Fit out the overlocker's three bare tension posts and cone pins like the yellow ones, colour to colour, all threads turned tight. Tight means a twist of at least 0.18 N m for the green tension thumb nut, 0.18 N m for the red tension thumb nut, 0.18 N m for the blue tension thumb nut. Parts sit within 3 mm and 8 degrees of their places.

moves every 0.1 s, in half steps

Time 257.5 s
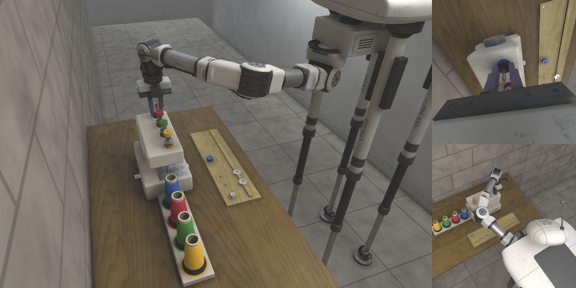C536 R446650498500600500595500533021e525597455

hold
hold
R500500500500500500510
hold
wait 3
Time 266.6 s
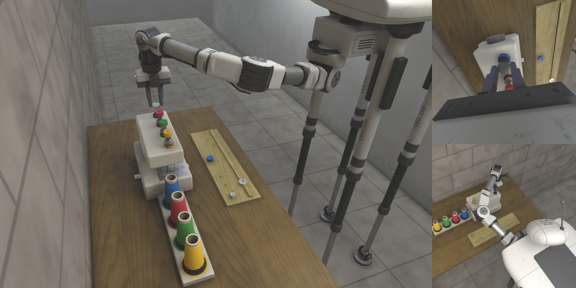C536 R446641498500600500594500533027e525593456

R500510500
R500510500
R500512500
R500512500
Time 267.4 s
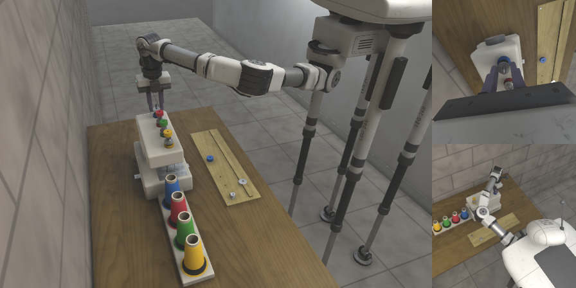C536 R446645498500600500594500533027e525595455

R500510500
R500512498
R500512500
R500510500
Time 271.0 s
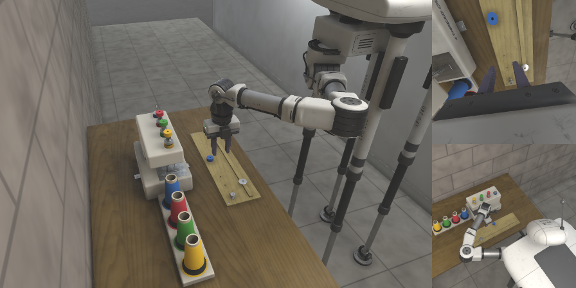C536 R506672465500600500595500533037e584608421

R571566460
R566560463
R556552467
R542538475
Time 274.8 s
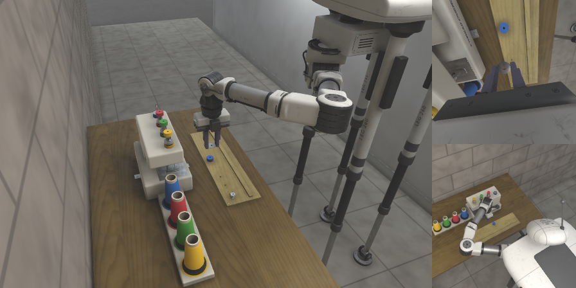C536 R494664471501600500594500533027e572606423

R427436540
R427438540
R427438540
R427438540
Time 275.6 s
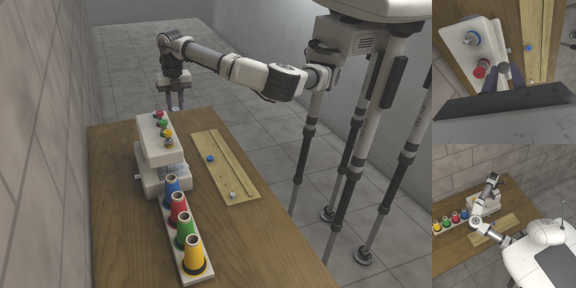C536 R463638488501600500594500533027e541592441

R444472533
R447488530
R442498533
R440504533
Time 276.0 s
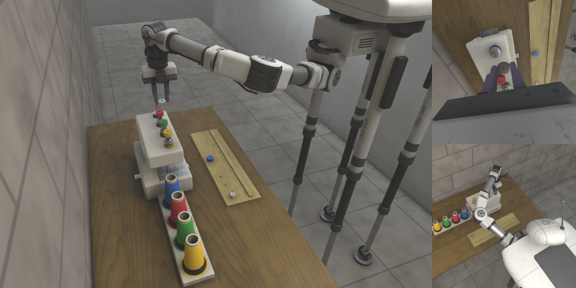C536 R451636496501600500595499533027e530591451

R458514523
R478518511
R493512504
hold
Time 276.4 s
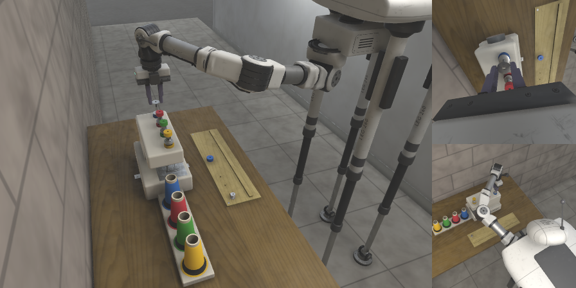C536 R446638498500600500594500533027e525593456

hold
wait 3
R500502500
R498506500
R498510500
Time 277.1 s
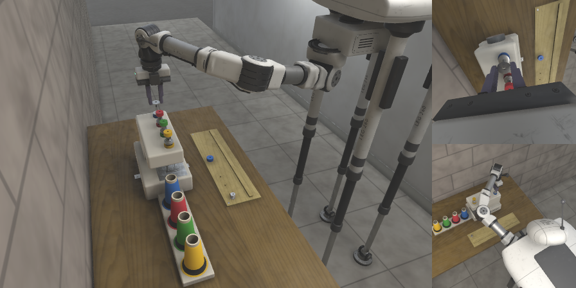C536 R446639498500600500594500533027e525593456

R500510500
R500510500
R500512498
R500512500
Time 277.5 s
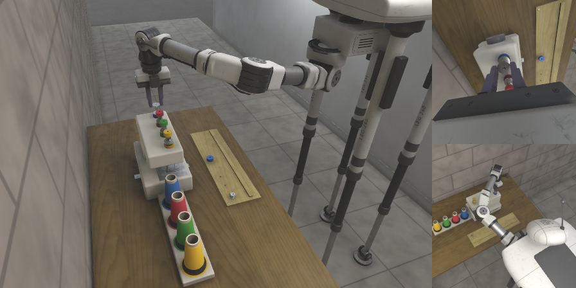C536 R446641498500600500594500533027e525594456

R500510500
R500510500
R500510500
R500510500
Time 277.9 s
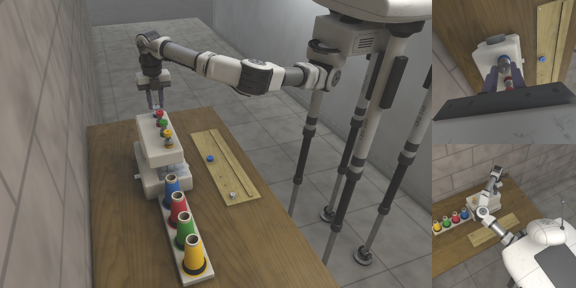C536 R446643498500600500594500533027e525595455

R500512500
R500512500
R500510500
R500510500
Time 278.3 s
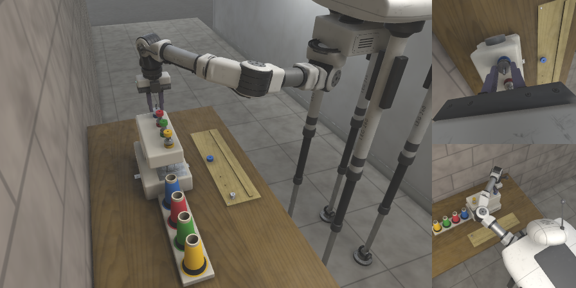C536 R446646498500600500595500533027e525596455

R500512500
R500512500
R500508500
hold
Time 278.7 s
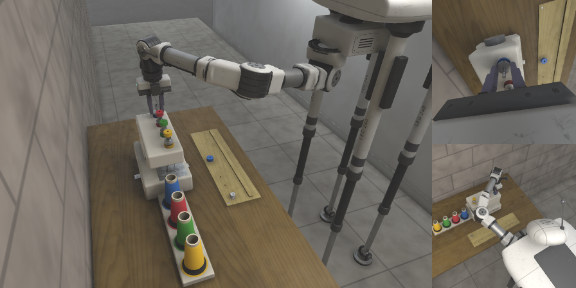C536 R446648498500600500595500533027e525597455

hold
hold
R500502500500500500510
hold
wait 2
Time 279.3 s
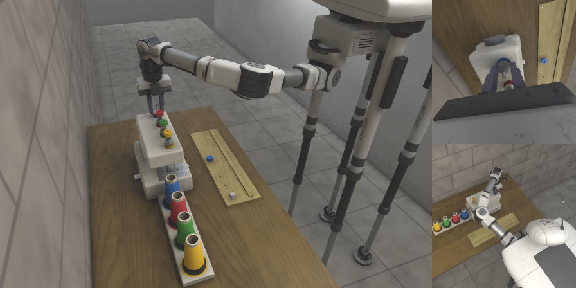C536 R446648498500600500594500533027e525597455

hold
hold
hold
hold
R500476500
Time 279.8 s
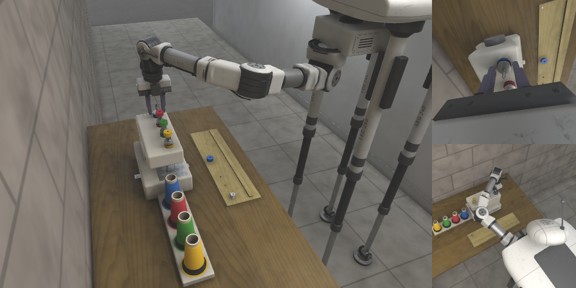C536 R446648498500600500594500533037e525597455

R502452498
R509440492
R521448483500500500489
R540468465
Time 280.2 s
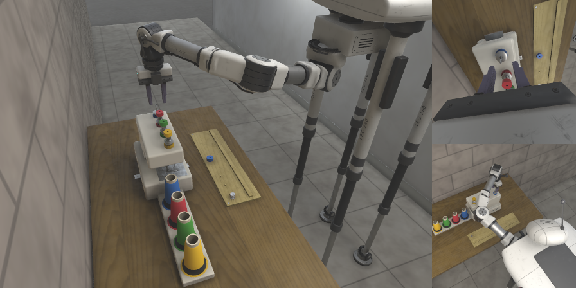C536 R449636495500600500595500533037e527592454

R560488444
R574496433
R579502430
R579516430
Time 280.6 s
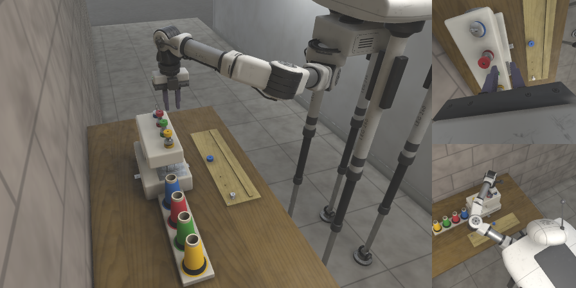C536 R465636481499600500594501533026e541591441

R576534433
R568554436
R563566442
R562572444
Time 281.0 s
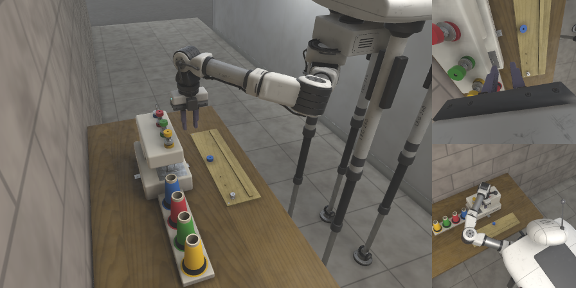C536 R480648468500600500594500533026e559596429

R562572444
R564574443
R562574444
R562574444e575546480
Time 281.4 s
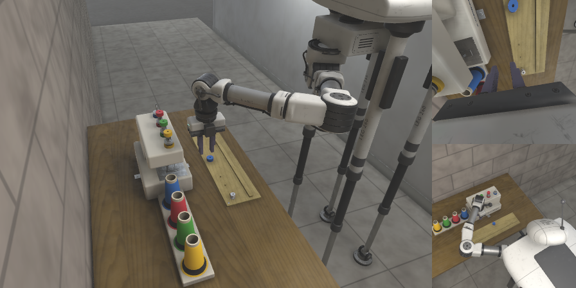C536 R493664456500600500595500533026e575605423

R562572444
R562572444
R562572446
R557566449
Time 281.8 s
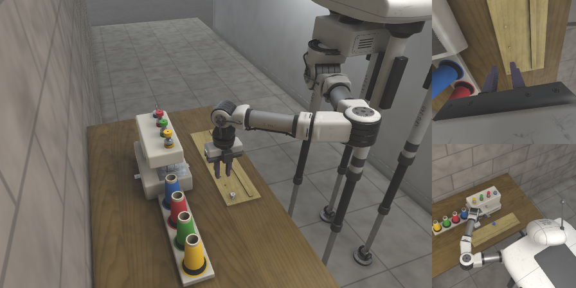C536 R506680444500600501594500533026e591614420

R550558455
R536542468
R524526478
R510512490
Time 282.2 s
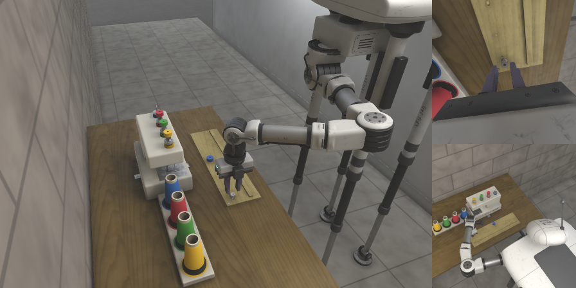C536 R513688437500600501594500533026e601618420

R503504497
hold
hold
hold
R498512500
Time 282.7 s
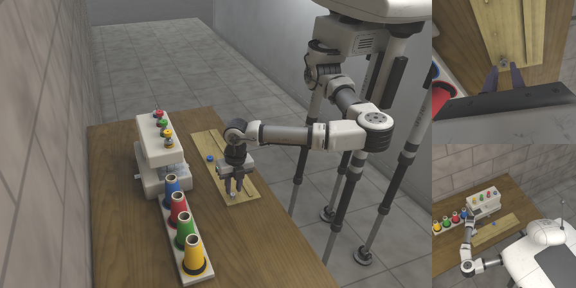C536 R514688437500600500594500533026e601618420

R498522500498502500500
R500524500
R500516500500500500500
R500508500
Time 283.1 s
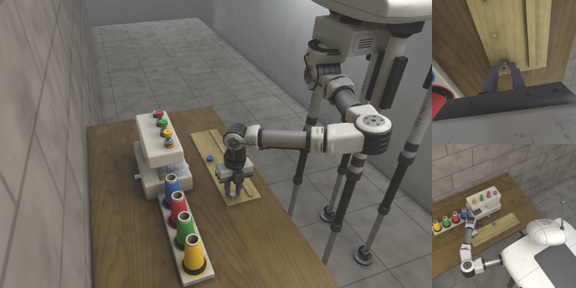C536 R513692437500600500595500532026e601620420

hold
R500502500500500500474
hold
R500500500
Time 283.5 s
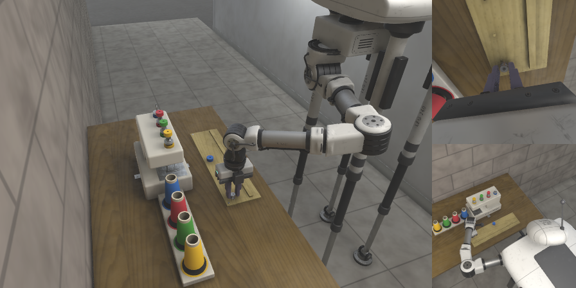C536 R513693437500600500595500532015e601620420

hold
hold
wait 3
R498478502
R493456506
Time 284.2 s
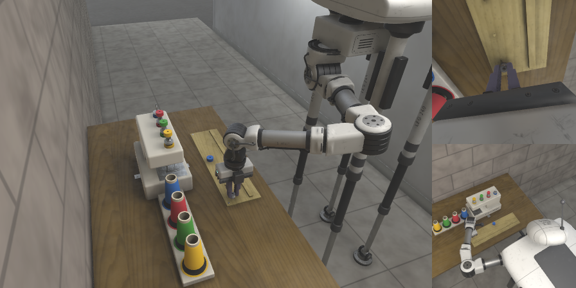C536 R513691438500600500595500532014e601619420

R476442522
R455438540
R443436551
R440436554e425476504
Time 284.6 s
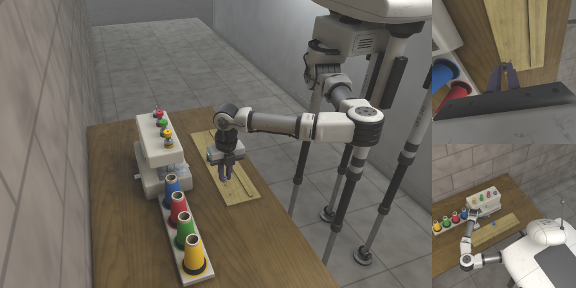C536 R505678445500600500595500532014e591613420

R438436556e426480506
R438438556e424476510
R438438556e425468514
R438438556e423466521
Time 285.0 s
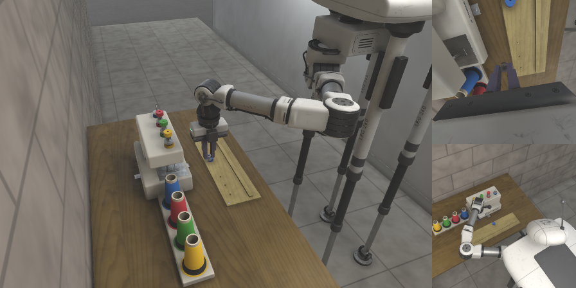C536 R492664457500600500595500532014e575607422

R438436554
R438436554
R438436556
R438436556
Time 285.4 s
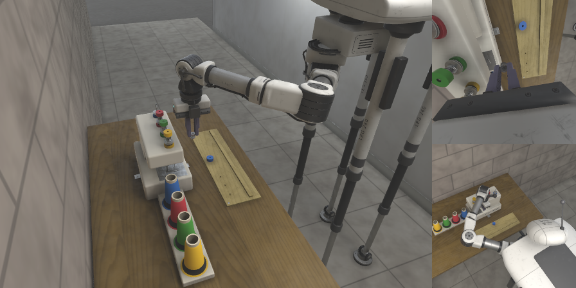C536 R478650469500600500595500532014e558599429

R438436556
R438438556
R437444558
R433452559
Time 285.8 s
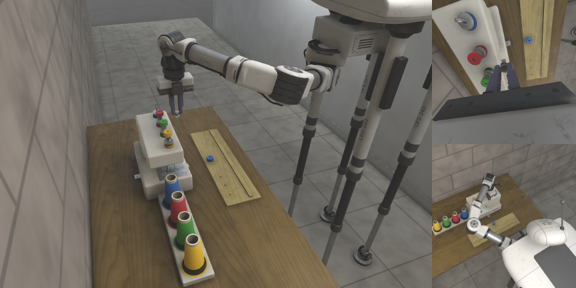C536 R465637481500600500595500532014e543592439

R433470559
R436486557
R441498551
R448504546
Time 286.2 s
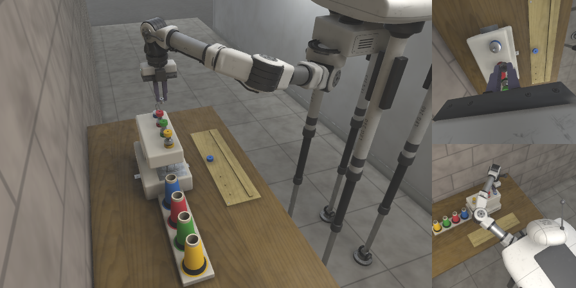C536 R451633493500600500595500532014e529590452

R465512530
R481516516
R493512506
hold
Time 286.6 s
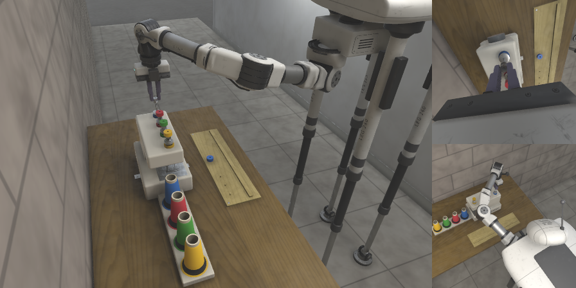C536 R446635498500600499595500532014e525592457

hold
R500500500
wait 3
R500502500
R500504500
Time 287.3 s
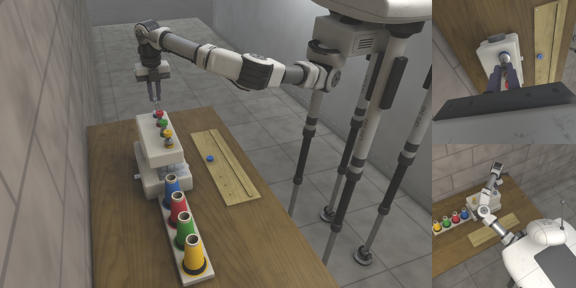C536 R446636498500600499595500532014e525592457

R500508500
R500510500
R500510500
R500510500
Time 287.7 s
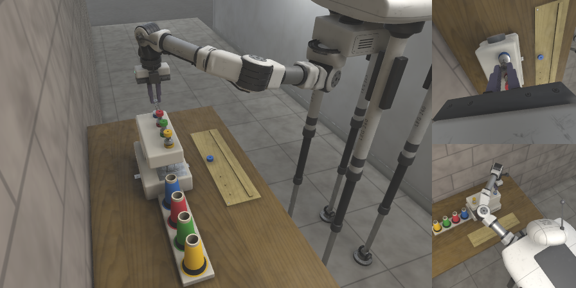C536 R446638498500600499595500532014e525593457

R500510500
R500510500
R500510500
R500510500
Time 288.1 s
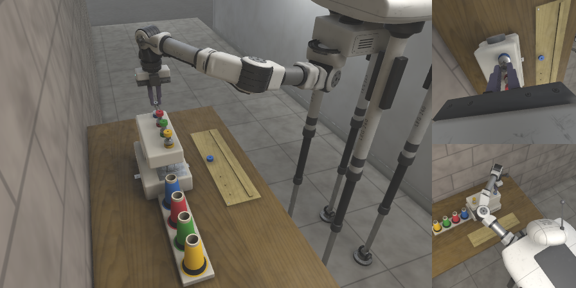C536 R446640498500600499595500532014e525594456

R500510500
R500510500
R500510500
R500510500
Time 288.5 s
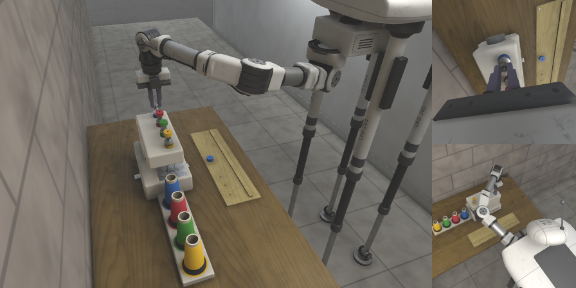C536 R446642498500600499595500532014e525595456

R500510500
R500510500
R500510500
hold
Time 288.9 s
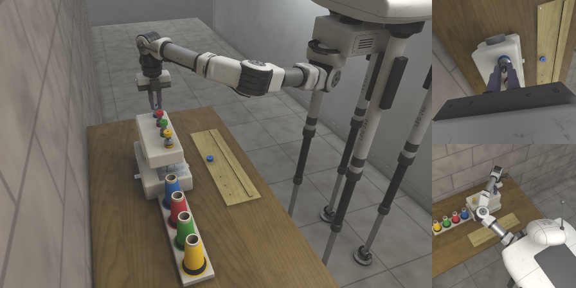C536 R446644498500600499595500532014e525596455

R500504500
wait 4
R500500500500500500510
hold
hold
hold
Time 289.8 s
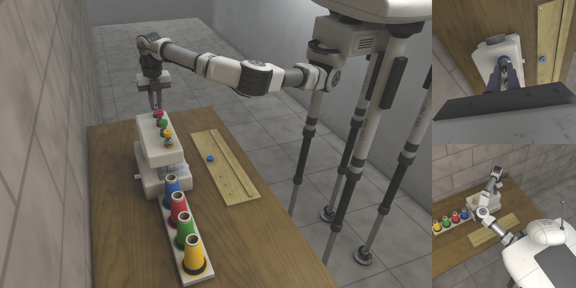C536 R446644498500600499595500532021e525596455

hold
hold
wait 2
R504478499
R510458498
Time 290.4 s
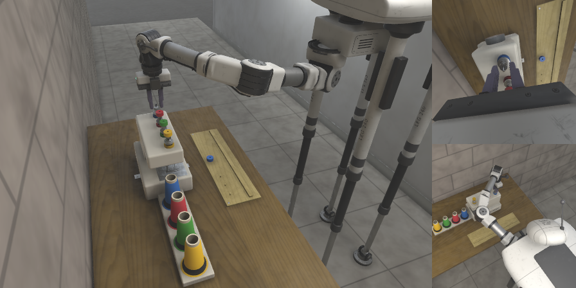C536 R447641498500600499595500532024e525595455

R529456494
R551470489500500500513
R562484485
R560496485
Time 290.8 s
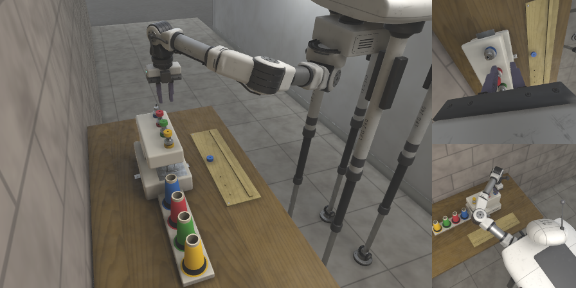C536 R457636495499600499595501532034e532591449

R551514489
R545532490
R547556490
R553576489
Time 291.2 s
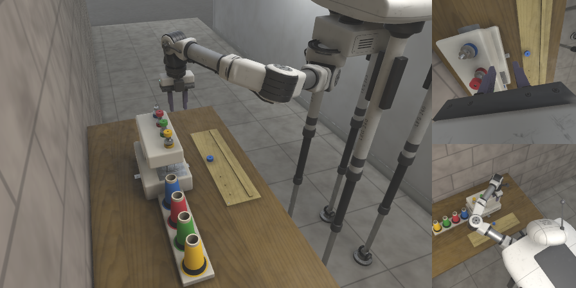C536 R468645493500600499595501532037e539593442

R555586488
R554588486
R552590487
R553590489
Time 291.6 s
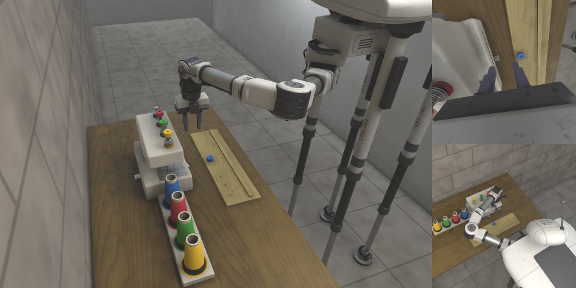C536 R480664490500600499595501532037e548602434

R553590489
R553588489
R549580490e536546478
R541568489
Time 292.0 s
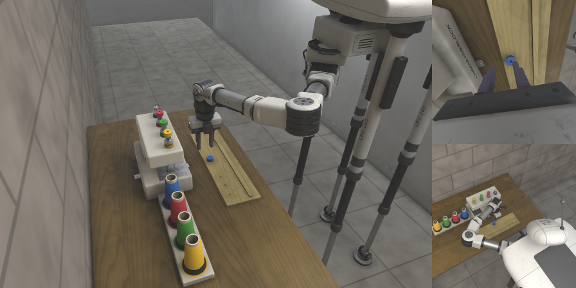C536 R491682488500600500595500532037e556611428

R529550494
R520532496
R510514498
R502504498
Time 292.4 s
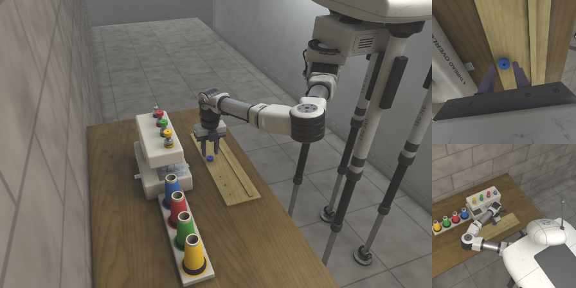C536 R494688487500600500595500532037e559615427

hold
hold
hold
R500512500
R500526500502500500500
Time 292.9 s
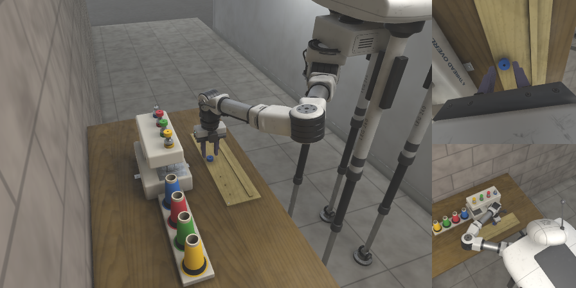C536 R494690487500600500595500532037e559615427

R500526500
R500518500
R500510502
hold
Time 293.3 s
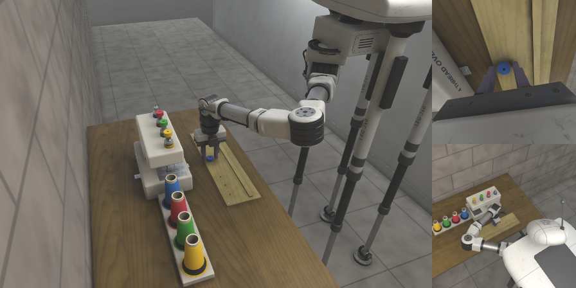C536 R494693487500600500595500532037e559618427

R500500500
R500500500500500500463
hold
hold
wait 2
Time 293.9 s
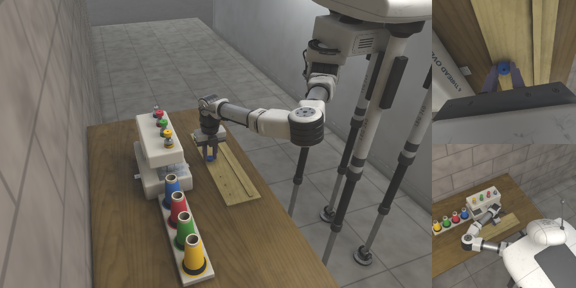C536 R494693487500600500595500532025e559618427

hold
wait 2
R498478500
R494454501500498500500
R477434505500492500500
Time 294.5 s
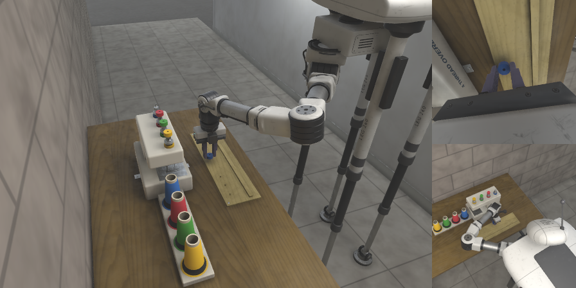C536 R493689488500600501594500533025e559615427

R457422509500486500500
R445416512500482500500
R441416513500482500500
R442416514500482500500
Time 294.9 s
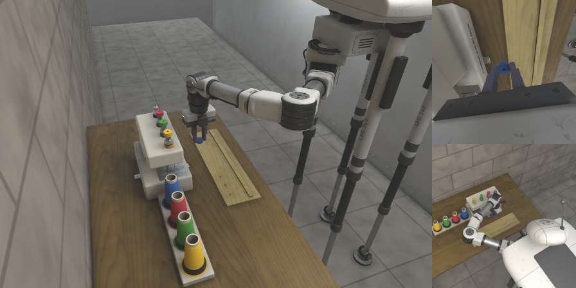C536 R483671490500600500590500544025e551607431

R442416514500482500500
R442416514500482500500
R441418513500482500500
R439418513500482500500
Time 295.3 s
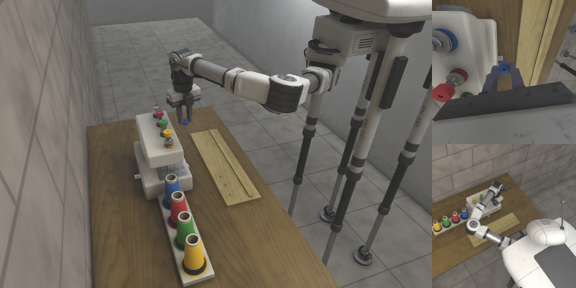C536 R470653493500600500583500556025e542598438

R438420515500482500500
R442428514500482500500
R447440511498482502500
R457458509498486502500
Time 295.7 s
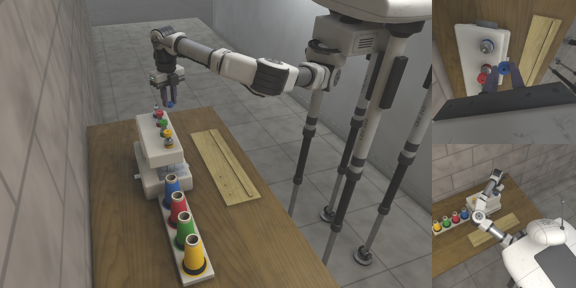C536 R458637496500600500575500567025e533590448

R465476508500490500500
R461490508500488500500
R455498510500486500500
R463508508500488500500
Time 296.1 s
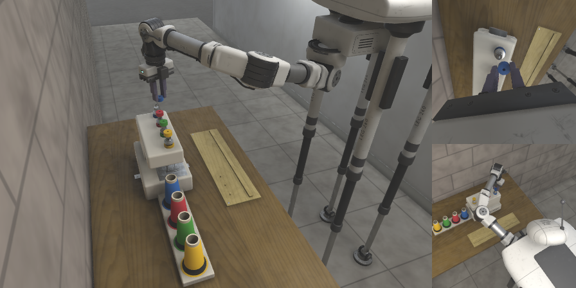C536 R449634498500600500568499573025e527589455

R478516503
R492512500498498502500
hold
hold
